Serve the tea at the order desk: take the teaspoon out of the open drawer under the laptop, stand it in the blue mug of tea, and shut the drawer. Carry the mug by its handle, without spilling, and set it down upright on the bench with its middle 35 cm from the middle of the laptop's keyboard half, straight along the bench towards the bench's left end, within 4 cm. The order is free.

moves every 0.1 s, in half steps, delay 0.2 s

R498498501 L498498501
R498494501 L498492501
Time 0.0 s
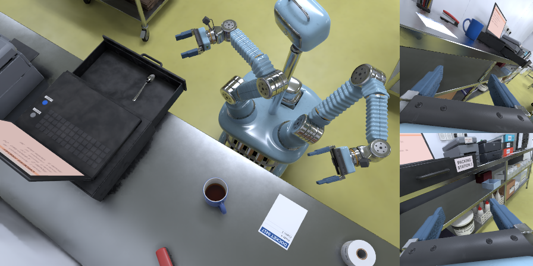C566 R462766470404509472472502596094e560763418 L589766330404510475473469591094e656763423

R498482501e500484500 L500482500e500484500
R501468502e500466500 L500466500e500466500
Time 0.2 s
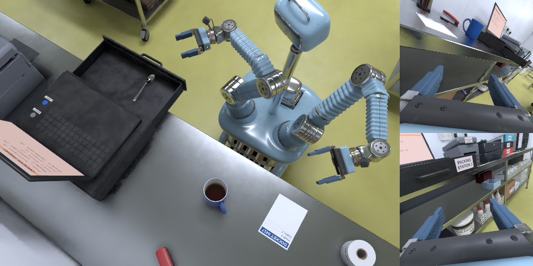C566 R462765470404509472472502596094e560763418 L589766330404510475473469591094e656763423

R501452502e500454500 L501452502e500454500
R501442502e500454500 L499440503e498452501
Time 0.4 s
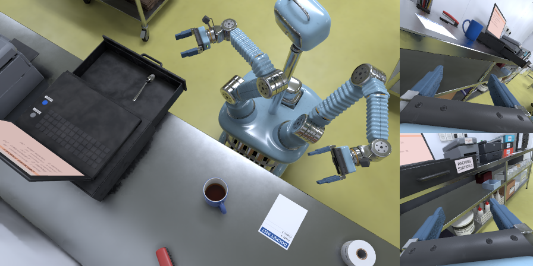C566 R462763469404509472472502596094e560762418 L589763329404510475473469591094e656763423

R498442501e500454500 L498442501e498454501
R498450501e500456500 L498448501e500454500
